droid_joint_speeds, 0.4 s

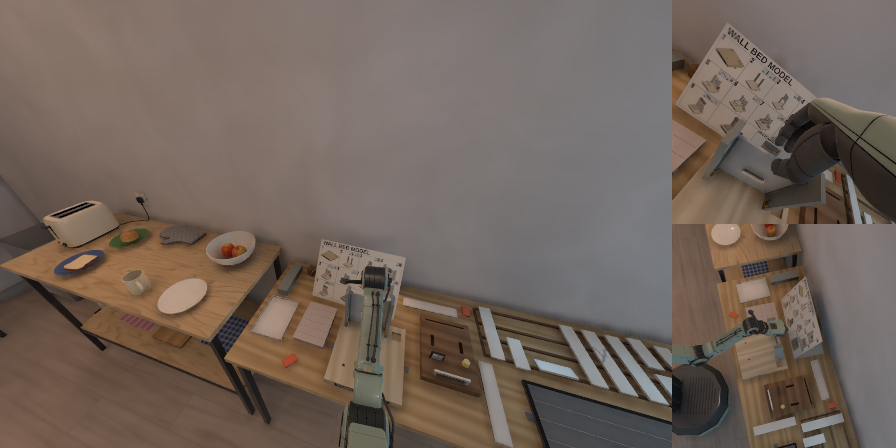R joints -21 25 97 -5 -82 7, 688 236 243, 5 2 -100, 97 23 6, 22, tips 20 36 149, 31 77 150, 8 77 150, -14 48 80. Torso joints 757. Base. Head 31 33. Camera 106 46 957, 72 43 -55, 51 -86 0

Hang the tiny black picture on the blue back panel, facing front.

[0.00, 0.01, 0.01, 0.00, -0.02, 0.00, 0.77, -0.001, -0.017, 0.002, -0.002, 0.018, 0.005, -0.001, -0.014, -0.009, 0.000, 0.000, 0.000, 0.000, 0.000, 0.000, 0.000, 0.00, 0.00]
